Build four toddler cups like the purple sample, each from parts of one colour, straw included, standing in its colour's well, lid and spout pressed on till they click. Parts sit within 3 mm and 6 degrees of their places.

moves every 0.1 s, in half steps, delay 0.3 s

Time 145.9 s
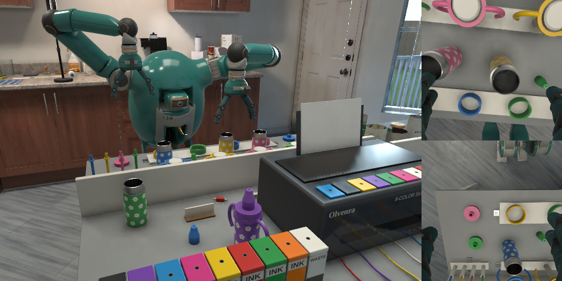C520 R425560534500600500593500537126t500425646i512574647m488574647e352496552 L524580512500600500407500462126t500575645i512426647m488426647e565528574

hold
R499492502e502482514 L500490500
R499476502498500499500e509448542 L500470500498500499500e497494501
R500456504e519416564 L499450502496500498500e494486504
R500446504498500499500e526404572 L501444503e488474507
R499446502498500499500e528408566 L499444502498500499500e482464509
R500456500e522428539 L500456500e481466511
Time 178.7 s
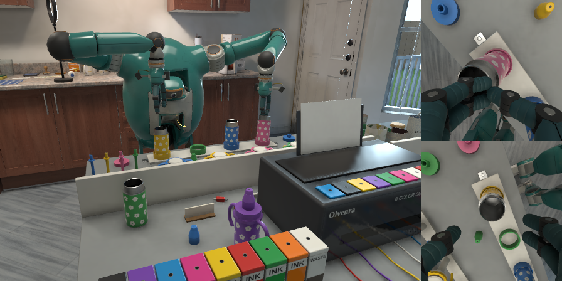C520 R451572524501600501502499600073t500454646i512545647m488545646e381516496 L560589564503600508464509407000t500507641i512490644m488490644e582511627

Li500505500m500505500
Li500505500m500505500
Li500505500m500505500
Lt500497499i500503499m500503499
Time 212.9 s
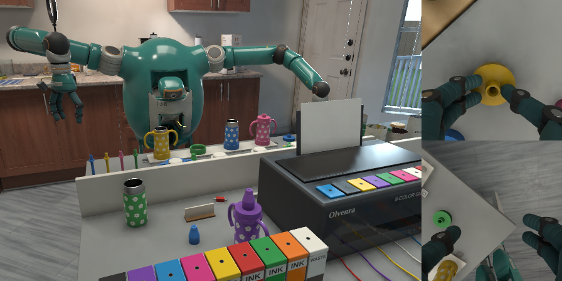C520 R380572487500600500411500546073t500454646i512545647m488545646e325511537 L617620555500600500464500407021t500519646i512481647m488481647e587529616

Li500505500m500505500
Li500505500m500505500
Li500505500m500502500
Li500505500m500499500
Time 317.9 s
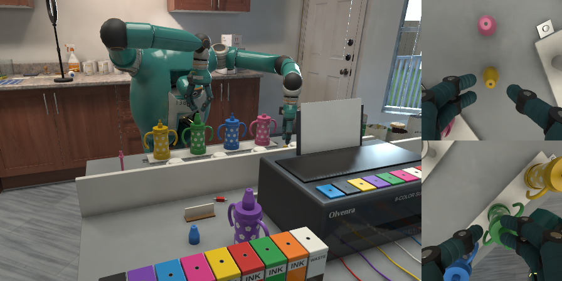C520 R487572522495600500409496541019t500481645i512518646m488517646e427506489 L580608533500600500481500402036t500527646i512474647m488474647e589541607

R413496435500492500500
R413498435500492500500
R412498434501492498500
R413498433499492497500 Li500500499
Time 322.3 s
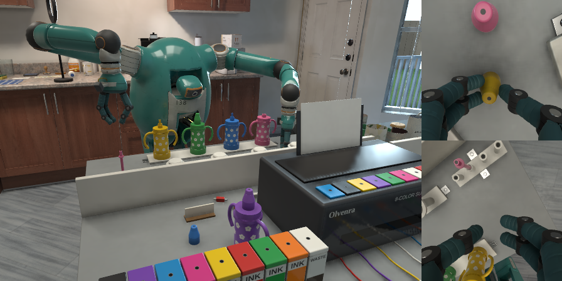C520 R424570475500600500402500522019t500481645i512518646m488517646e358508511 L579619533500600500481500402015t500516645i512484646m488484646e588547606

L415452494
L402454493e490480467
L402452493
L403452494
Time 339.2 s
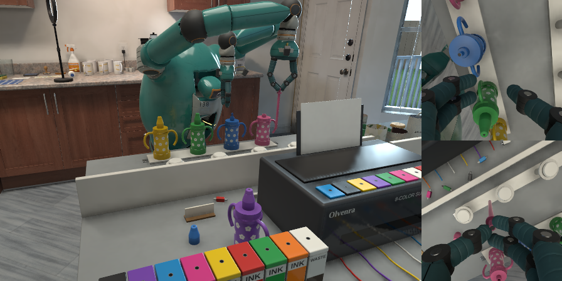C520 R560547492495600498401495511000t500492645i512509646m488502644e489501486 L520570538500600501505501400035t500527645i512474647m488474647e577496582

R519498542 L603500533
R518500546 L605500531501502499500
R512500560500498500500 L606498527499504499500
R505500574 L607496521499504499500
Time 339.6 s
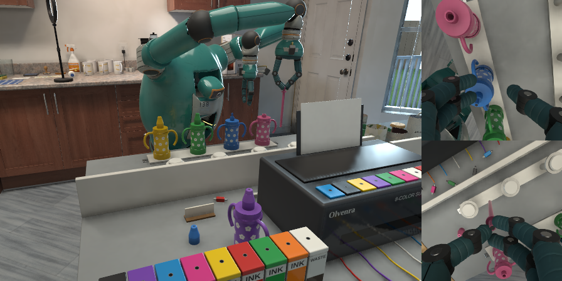C520 R564547498495600497401496511000t500492645i512509646m488502644e494500490 L542570545500600501504501400035t500527645i512474647m488474647e590498601

R495500589499496501500 L607496519500506500500
R487498599500494503500 L607496516500508500500e508508550
R483500603500494503500 L608496514500508500500
R481500604500494503500e517482536 L608494514499506499500
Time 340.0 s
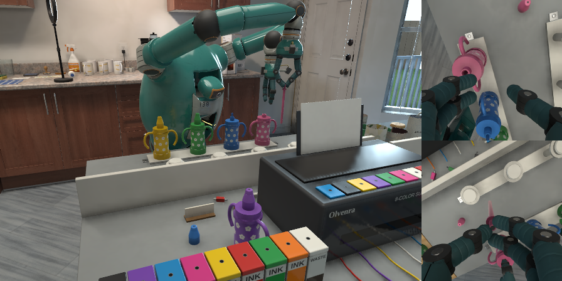C520 R567547509495600497401496510000t500492645i512509646m488502644e498499495 L563570551500600500503500400035t500527645i512474647m488474647e597502619

R483500603500494503500 L607496516499506499500
R483502603499494501500 L607496516500508500500
R489508603 L608496514501508499500
R493512599501498501500 L606496514500506497500
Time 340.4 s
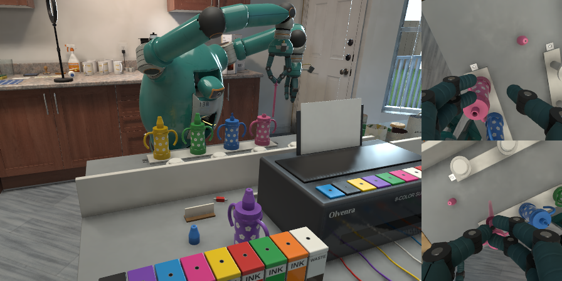C520 R564547531494600496400494506000t500492645i512509646m488502644e502496501 L587569554500600500497500400035t500527645i512474647m488474647e598504629

R497512582 L587496512499506499500
R499512561 L563498510
R500506533 L534498504
L510500499501502499500
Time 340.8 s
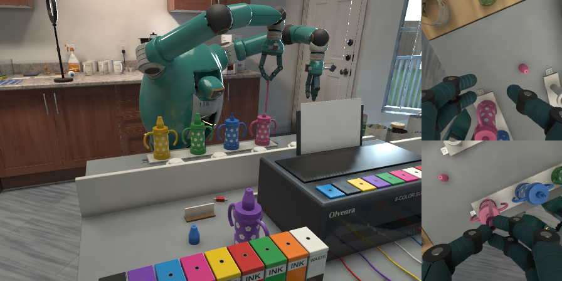C520 R561548556493600495400493502000t500492645i512509646m488502644e508494512 L613568558500600500492500400035t500527645i512474647m488474647e599507632

hold
hold
R501510501503500497500
R503516503505500493500
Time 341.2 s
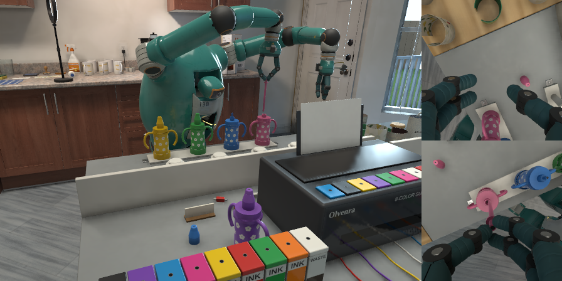C520 R561549564493600495400493502000t500492645i512509646m488502644e510495518 L622568560500600500490500401035t500527645i512474647m488474647e600509631

R503512500
R501502499501500499500 L500500500
R500500500
hold
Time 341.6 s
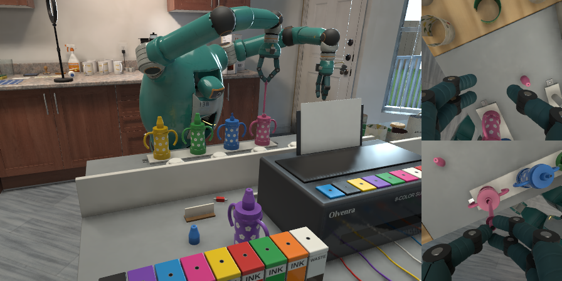C520 R562551565495600497400495502000t500492645i512509646m488502644e510496516 L622568559500600500489500401035t500527645i512474647m488474647e600509631

R500502500
R500508500
R500518500
R500528500
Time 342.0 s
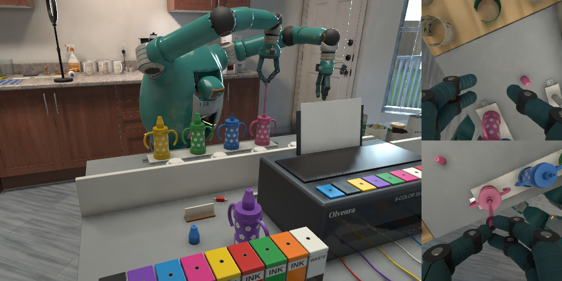C520 R562552565495600498400496502000t500492645i512509646m488502644e510496515 L622568559500600500489500401035t500527645i512474647m488474647e600508631

R500536500
R500550500
R500564500
R499572499
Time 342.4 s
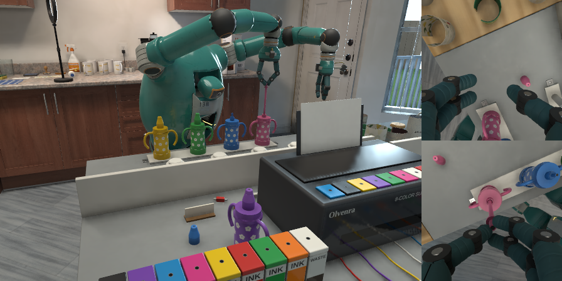C520 R562555565495600498400495502000t500492645i512509646m488502644e510498515 L622568559500600500489500401035t500527645i512474647m488474647e600509631

R500570500
R500570500
R500566500
R500554500
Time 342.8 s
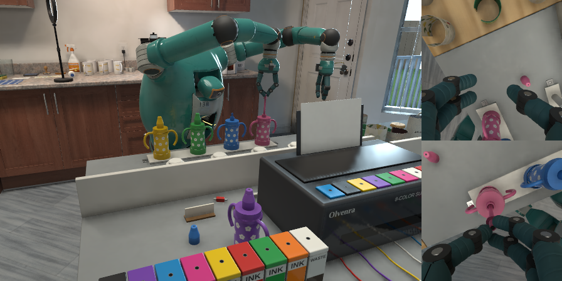C520 R562568564495600498400495502000t500492645i512509646m488502644e512504513 L622568559500600500489500401035t500527645i512474647m488474647e600509631

R500538500
R500520500
hold
hold
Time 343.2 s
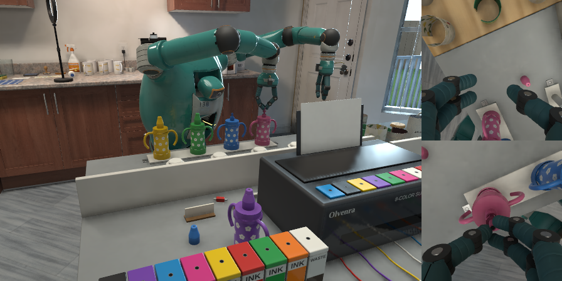C520 R562582564495600498400495502000t500492645i512509646m488502644e514511513 L622568559500600500489500401035t500527645i512474647m488474647e600509631

Rt500504499i500493498 L491520487
R500502500t500501500i500498500m500499500 L478538474499502501500
Rt500499500i500501500m500501500 L468556459500504500500e503514468
R499496499t500498500i500502500m500502500 L464564452499504499500
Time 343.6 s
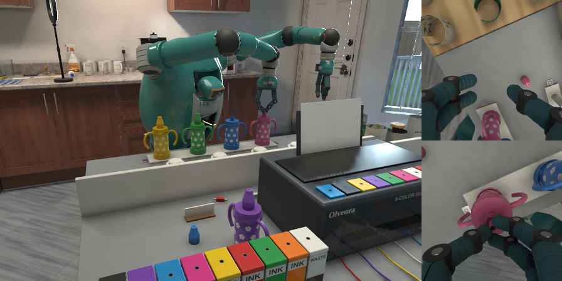C520 R562584564496600498400496502000t500492645i512509646m488502644e514512512 L622568559500600500489500401035t500527645i512474647m488474647e600508631

R496474496t500497500i500503500m500504500 L460570447500504500500
R489454488t500496500i500504500m500505500 L458572449500504500500
R468462462t500491500i500508500m500512501 L460570447499506499500
R445480434500498500500i500505500m500511502 L458572449
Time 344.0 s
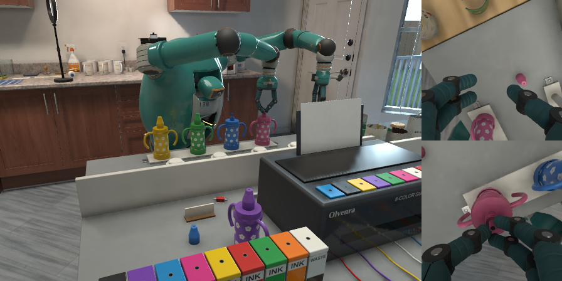C520 R562584564495600498400495502000t500491645i512511647m488503645e514512512 L615579551500600500487500401035t500527645i512474647m488474647e600512624

R435488421501498499500m500509502 L460572447500504500500
R435490421i500501500m500505501e435482421 L462568450500504500500
R434492422e431482428 L469556460499504501500
R435492424m500502500 L477540472
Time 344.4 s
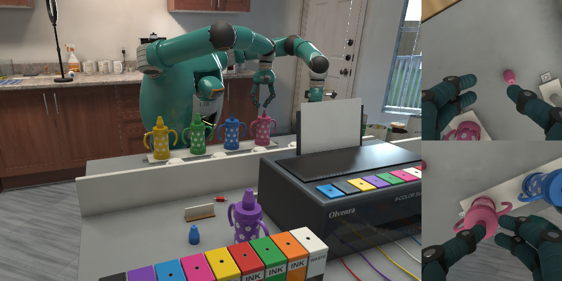C520 R555577557496600498400496502014t500483645i512517647m488513645e508507503 L606595540500600500484500401035t500527645i512474647m488474647e600520613

R435490424500498500500 L489520485
R434492422
R434492422
R435492424 L499500501
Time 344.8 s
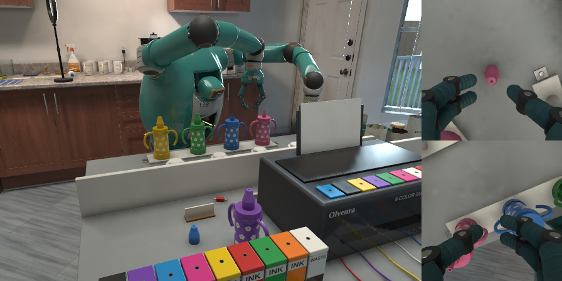C520 R540575539497600498400497501019t500481645i512518647m488517646e492504486 L600607531500600500481500402035t500527645i512474647m488474647e598527603

R435492424500498500500
R434492422e395498466
R434492422e395498474
R435492424500500500500e395500483
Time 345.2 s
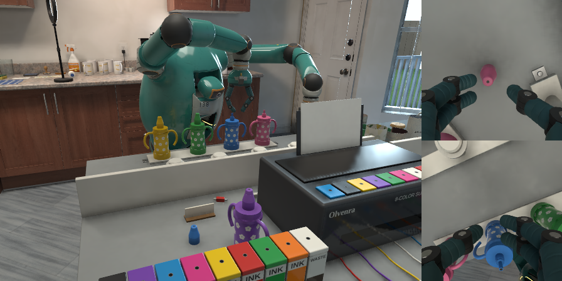C520 R526573523498600498400498500020t500481645i512518647m488518646e473504474 L599608531500600500481500402035t500527645i512474647m488474647e598528603

R435494424e394506488
R439492425500498500500e397502497
R449492438
R462496456 L500500500
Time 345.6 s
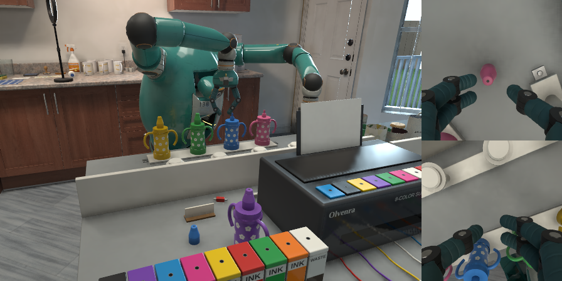C520 R511572506498600499400498500020t500481645i512518647m488518646e449504468 L599608531500600500481500402035t500527645i512474647m488474647e598528603

R481496477
hold
hold
hold
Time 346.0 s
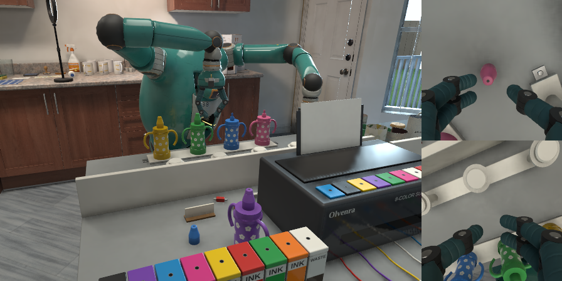C520 R500570492499600499400499499020t500481645i512518647m488518646e430504468 L599608531500600500481500402035t500527645i512474647m488474647e598528603

R500500500
hold
L500502500
L501520501
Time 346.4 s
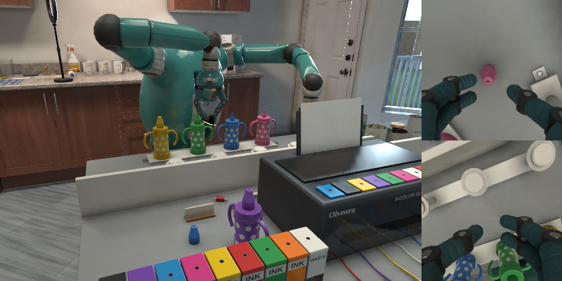C520 R499570491499600499400499499020t500481645i512518647m488518646e430505468 L599608531500600500481500402035t500527645i512474647m488474647e598528603

L503542506
L503550506
L501544501
L500526500
hold
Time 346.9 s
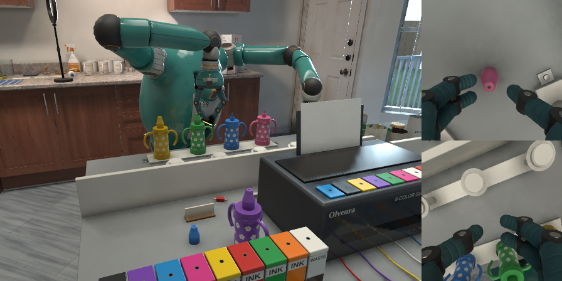C520 R499570491499600499400499499020t500481645i512518647m488518646e430505468 L599613531500600500481500402035t500527645i512474647m488474647e598530602

L500500500
hold
Lt500497500i500503500m500504500
Lt500496500i500505500m500505500
Lt500496500i500505500m500505500
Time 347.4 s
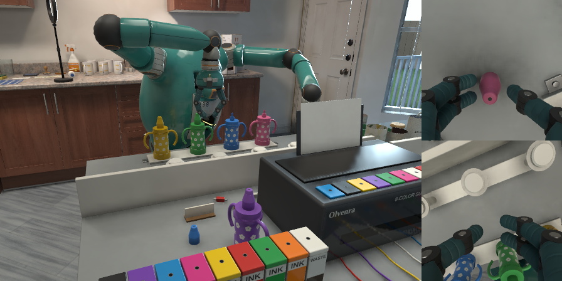C520 R499570491499600499400499499020t500481645i512518647m488518646e430504468 L599619532500600500481500402035t500527645i512474647m488474647e598533602

L500500500t500496500i500505500m500505500
Lt500496500i500505500m500505500
Lt500496500i500505500m500505500
Lt500496500i500505500m500505500
Lt500496500i500505500m500505500
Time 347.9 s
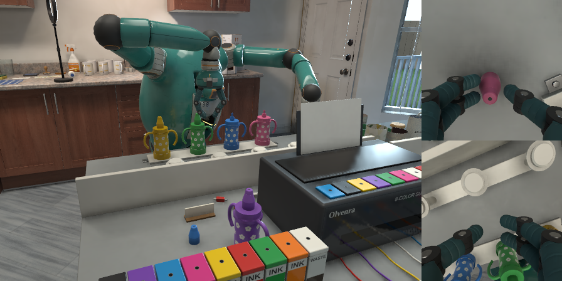C520 R499570491499600499400499499020t500481645i512518647m488518646e430505468 L599619532500600500481500402026t500522645i512479647m488480647e598533602

Lt500501500i500505500m500501500
Lt500497499i500502499m500503499
Lt500490496i500506497m500508497
Lt500484494i500510496m500511496
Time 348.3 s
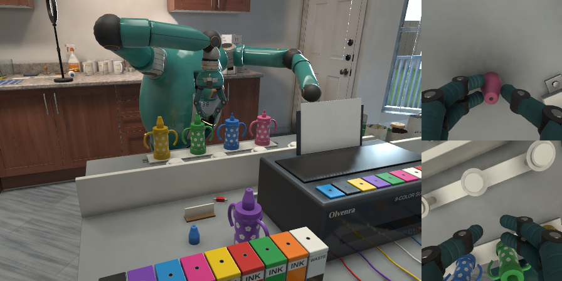C520 R499570491499600499400499499020t500481645i512518647m488518646e430505468 L599619532500600500481500402018t500519645i512484647m488484647e598533602

Lt500488496i500508497m500509497
Lt500488496i500509497m500510497
Lm500510496
hold
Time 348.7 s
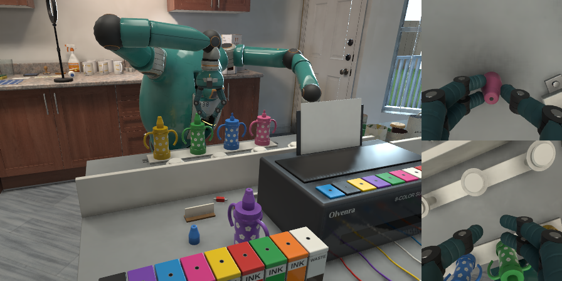C520 R499570491499600499400498499020t500481645i512518647m488518646e430505468 L599619532500600500481500402015t500518645i512486646m488485647e598533602

Lt500488495i500510496
L500498500t500487495m500510496
L499474501
L494444505i500511496m500511496e502460511
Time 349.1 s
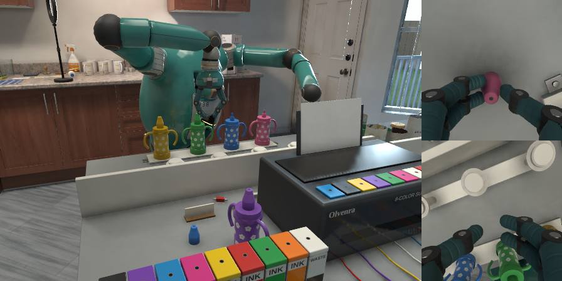C520 R499570491499600499400499499020t500481645i512518647m488518646e430505468 L599619532500600500481500402015t500517645i512485646m488486647e598533602

L480420516t500486495
L465410530t500486494
L447418543t500485494
L437426553t500484493i500513495m500513495
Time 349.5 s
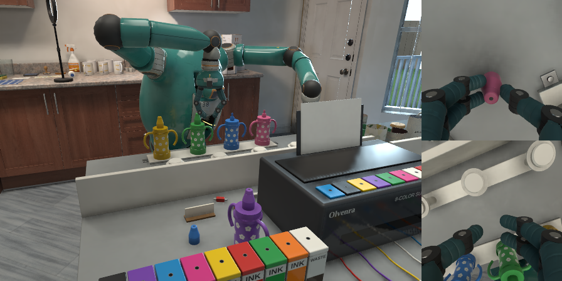C520 R499570491499600499400499499020t500481645i512518647m488518646e430504468 L599613532500600500481500402014t500517645i512486646m488486647e598529603

R500500500 L431434555
L431434555
L430436556e496452539
L430436556500500500500
